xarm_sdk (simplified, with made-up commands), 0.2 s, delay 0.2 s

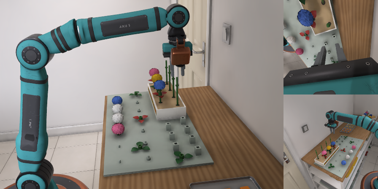R 730 9 231, 0 1 -100, 100 -1 0, 30. Camera 572 -1054 595, 1 92 -39, 100 -3 -7
arm.set_servo_cartesian([729.6, 9.5, 230.6, -180.0, -0.3, 89.6])
arm.set_gripper_position(229)

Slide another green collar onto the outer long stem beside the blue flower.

arm.set_servo_cartesian([718.7, -96.6, 204.1, -179.8, 0.1, 80.9])
